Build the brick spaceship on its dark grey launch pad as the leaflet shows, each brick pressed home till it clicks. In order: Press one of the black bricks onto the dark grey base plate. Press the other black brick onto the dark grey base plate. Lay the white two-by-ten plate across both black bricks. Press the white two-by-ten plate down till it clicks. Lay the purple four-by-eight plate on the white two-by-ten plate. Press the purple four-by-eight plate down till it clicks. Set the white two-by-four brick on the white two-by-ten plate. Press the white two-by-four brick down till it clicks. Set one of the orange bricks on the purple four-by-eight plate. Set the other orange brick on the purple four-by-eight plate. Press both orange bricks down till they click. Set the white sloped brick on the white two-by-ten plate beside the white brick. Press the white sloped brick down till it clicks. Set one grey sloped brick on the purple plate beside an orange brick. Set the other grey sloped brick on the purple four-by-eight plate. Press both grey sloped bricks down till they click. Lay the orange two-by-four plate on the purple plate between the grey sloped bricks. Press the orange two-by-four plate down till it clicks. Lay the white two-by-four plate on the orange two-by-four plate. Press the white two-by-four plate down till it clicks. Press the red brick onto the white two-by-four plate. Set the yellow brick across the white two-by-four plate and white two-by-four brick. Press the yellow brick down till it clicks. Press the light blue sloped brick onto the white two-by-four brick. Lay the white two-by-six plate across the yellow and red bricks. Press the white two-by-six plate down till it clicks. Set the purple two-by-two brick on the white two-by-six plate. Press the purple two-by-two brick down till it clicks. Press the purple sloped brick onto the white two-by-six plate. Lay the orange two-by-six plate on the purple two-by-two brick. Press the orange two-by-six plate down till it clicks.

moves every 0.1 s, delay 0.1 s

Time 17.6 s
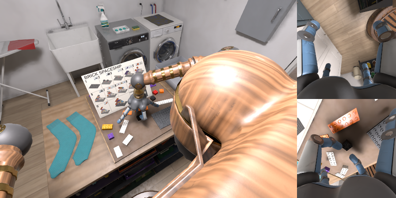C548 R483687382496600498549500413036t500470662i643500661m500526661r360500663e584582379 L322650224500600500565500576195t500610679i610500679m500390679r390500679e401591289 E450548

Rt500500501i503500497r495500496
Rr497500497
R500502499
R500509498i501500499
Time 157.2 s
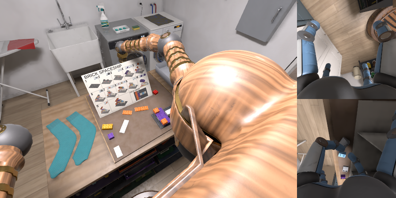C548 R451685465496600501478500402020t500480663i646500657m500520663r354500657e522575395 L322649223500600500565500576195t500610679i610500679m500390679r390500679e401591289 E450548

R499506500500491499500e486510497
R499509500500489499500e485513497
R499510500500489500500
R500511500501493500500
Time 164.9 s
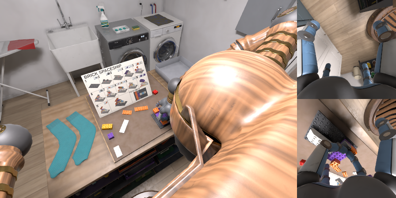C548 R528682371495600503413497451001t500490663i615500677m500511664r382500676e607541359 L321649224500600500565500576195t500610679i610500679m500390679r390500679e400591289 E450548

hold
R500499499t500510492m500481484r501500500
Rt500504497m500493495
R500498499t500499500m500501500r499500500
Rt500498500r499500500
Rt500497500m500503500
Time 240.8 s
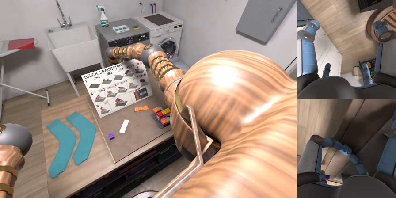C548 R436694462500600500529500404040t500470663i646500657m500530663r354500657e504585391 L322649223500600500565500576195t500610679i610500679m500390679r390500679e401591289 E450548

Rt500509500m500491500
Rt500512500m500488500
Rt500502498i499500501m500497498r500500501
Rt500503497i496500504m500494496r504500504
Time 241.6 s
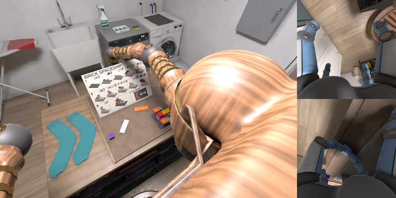C548 R436694462500600500529500404025t500478663i639500664m500522663r361500663e504585391 L322649223500600500565500576195t500610679i610500679m500390679r390500679e401591289 E450548

Rt500506497i492500505m500491495r508500506
R500499498t500506496i492500505m500490494r504500503
Rt500507495i492500505m500490493r505500503
Ri493500504m500489493
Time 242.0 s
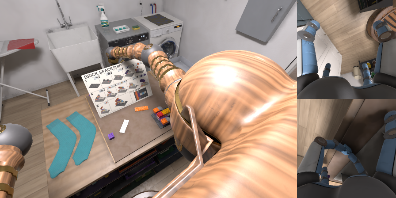C548 R436694463500600500529500404025t500478663i630500669m500522663r368500669e504585391 L322649223500600500565500576195t500610679i610500679m500390679r390500679e401591289 E450548

R501498498t500508495i493500504m500488492r504500503
R503490500501502500500i493500504m500487492r506500503
R508479504501504499500i494500504r505500503
R517470512500509500500t500508494i494500503r502500501e501486503
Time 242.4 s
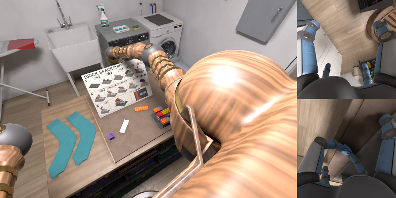C548 R437691463500600501527501404025t500478663i622500674m500522663r375500673e506583391 L322649223500600500565500576195t500610679i610500679m500390679r390500679e401591289 E450548

R526466518500515500500i495500502r503500502
R530463522500518500500
R532463522500518500500r502500501
R533463521500518500500
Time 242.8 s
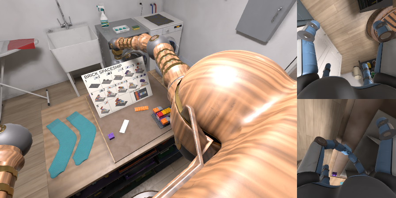C548 R448677472500600501504501400024t500478663i616500677m500522663r378500675e513574394 L322649223500600500565500576195t500610679i610500679m500390679r390500679e401591289 E450548

R534464520500518500500
R536467518500519500500r501500500e506489501
R540469517500521500500e508488501
R543474514500522500500r502500501e511492502
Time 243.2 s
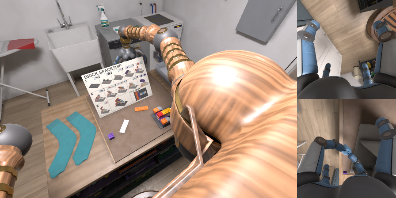C548 R464662482500600501475501403024t500478663i616500677m500522663r379500675e521567395 L322649223500600500565500576195t500610679i610500679m500390679r390500679e401591289 E450548

R547479512500524500500r503500501e515494502
R548486509500527500500e517496501
R548492506500529500500e519497500
R548499500500529500500r503500501
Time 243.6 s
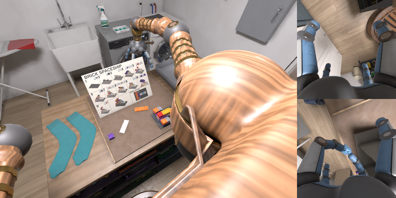C548 R484655487500600500440500420024t500478663i616500677m500522663r382500676e533562395 L322649223500600500565500576195t500610679i610500679m500390679r390500679e401591289 E450548

R547501495500529500500
R545503484500529500500
R543504475500529500500e544486492
R540505466500528500500e546482488
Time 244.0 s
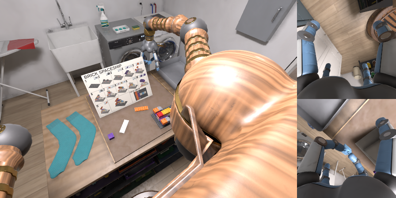C549 R505656484500600501411500455024t500478663i616500677m500522663r385500677e554556391 L322649223500600500565500576195t500610679i610500679m500390679r390500679e401591288 E450548

R534504459499526500500e544482485
R528504454499524500500e539481484
R522505451499523500500e534478482
R517504449499523501500e528477483
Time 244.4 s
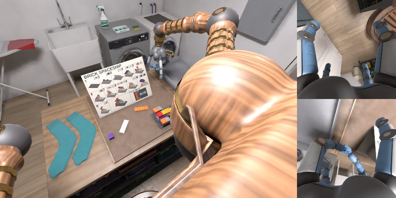C548 R519659466501600501400501494024t500478663i616500677m500522663r385500677e573545383 L321649223500600500565500576195t500610679i610500679m500390679r390500679e400591289 E450548

R515504448499522501500e527483483
R513505448499521500500e530494482
R512505448499521500500
R511504448499521501500
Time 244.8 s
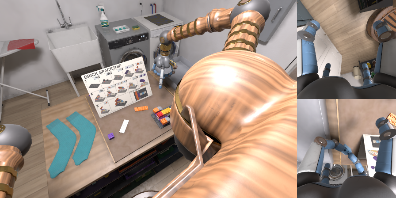C548 R525662444500600501404500528024t500478663i616500677m500522663r385500677e587538374 L321649223500600500565500576195t500610679i610500679m500390679r390500679e400591289 E450548

R510504447499521500500
R510505447499521500500e522496482
R510504448499521500500e524500481
R511504447499522501500e518494482
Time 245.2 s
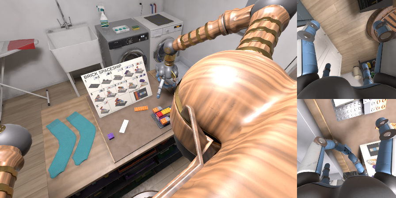C548 R530664421500600501418500557024t500478663i616500677m500522663r385500677e598533365 L321649223500600500565500576195t500610679i610500679m500390679r390500679e400591289 E450548

R511505448499522501500e512488484
R511505449499521500500
R510505453499519500500
R506502471499511500500
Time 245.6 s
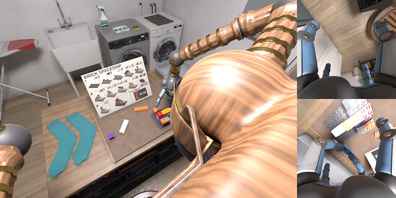C548 R535667399500600501441499581024t500478663i616500677m500522663r385500677e603527357 L321649224500600500565500576195t500610679i610500679m500390679r390500679e400591289 E450548

R502500490
hold
hold
hold
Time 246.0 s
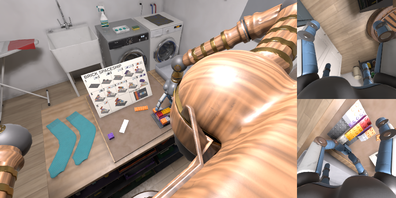C548 R536667394500600500446500584024t500478663i616500677m500522663r385500677e604527356 L321649224500600500565500576195t500610679i610500679m500390679r390500679e400591289 E450548

hold
R502509490500504500500t500512491i501500500m500482487r498500499
R503520483500507500500t500514489m500479484r499500500
R503524487t500515489
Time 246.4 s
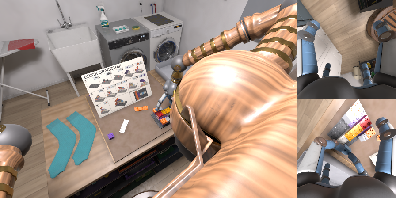C548 R536671392500600500450500586024t500478663i617500676m500522663r384500677e605531357 L321649224500600500565500576195t500610679i610500679m500390679r390500679e400591289 E450548

R501521495i499500501m500478484r501500500e499517509
R500512499501500500500
hold
hold
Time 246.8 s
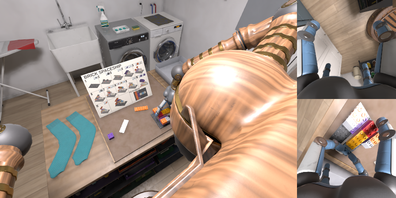C548 R536678390500600500452500587024t500478663i617500677m500522663r385500677e605535358 L321649224500600500565500576195t500610679i610500679m500390679r390500679e400591289 E450548

hold
R499500498
R498501497
R498502498
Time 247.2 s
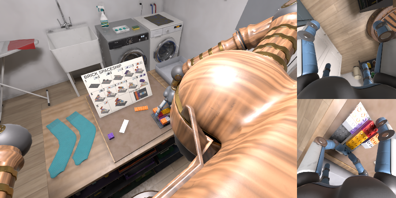C548 R536678390500600500451500587024t500478663i616500677m500522663r385500677e605536359 L321649224500600500565500576195t500610679i610500679m500390679r390500679e400591289 E450548

hold
R500501498
R500502498
R500504498
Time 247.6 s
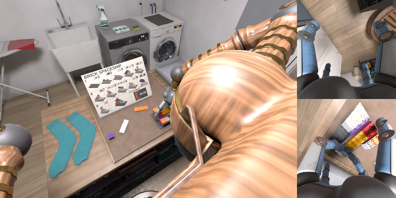C548 R536679389500600500451500587024t500478663i616500677m500522663r385500677e605537359 L321649224500600500565500576195t500610679i610500679m500390679r390500679e400591289 E450548

R500505499
R499507499
R499509499
R499511498
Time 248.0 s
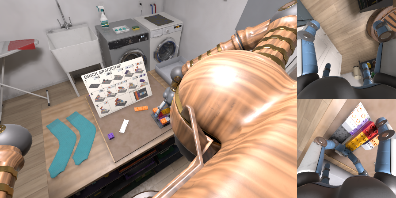C548 R536680390500600501451500587025t500478663i616500677m500522663r385500677e605538360 L321649224500600500565500576195t500610679i610500679m500390679r390500679e400591290 E450548

R500510499
hold
hold
R500502499
R500499498t500511493m501483489
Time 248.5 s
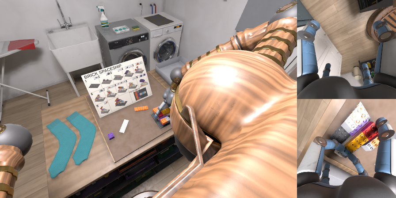C548 R536681390500600501451500587025t500478662i616500677m499522663r385500677e605539360 L321649224500600500565500576195t500610679i610500679m500390679r390500679e400591290 E450548

R500499498t500504497m500494496
R500499498t500499500m500500499
R500499498500500500500t500498500m500501500
Rt500497500m500502500
